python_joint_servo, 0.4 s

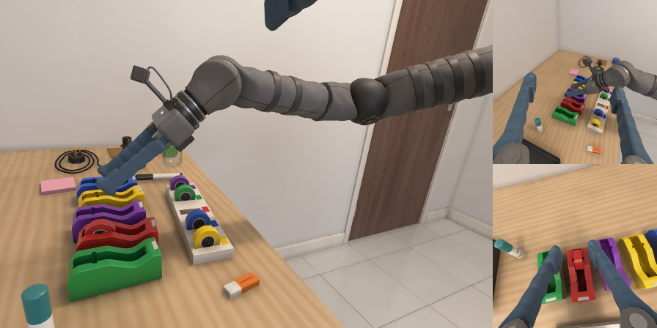R joints 65 1 -59 55 -146 58 -12, 774 114 151, 56 49 -67, 66 -75 1, 44. L joints 36 62 -16 142 68 -73 -127, 534 218 415, 87 -40 -28, -44 -89 -11, 124. Camera 418 487 355, 28 -90 -33, -94 -32 8
right.servo_j([1.131, 0.018, -1.031, 0.952, -2.548, 1.005, -0.217])
right.gripper.move(0.044)
left.servo_j([0.626, 1.079, -0.279, 2.472, 1.191, -1.274, -2.219])
left.gripper.move(0.124)

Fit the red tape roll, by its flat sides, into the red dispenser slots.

right.servo_j([1.149, 0.116, -1.048, 1.148, -2.572, 1.118, -0.156])
left.servo_j([0.628, 1.078, -0.280, 2.472, 1.190, -1.277, -2.217])
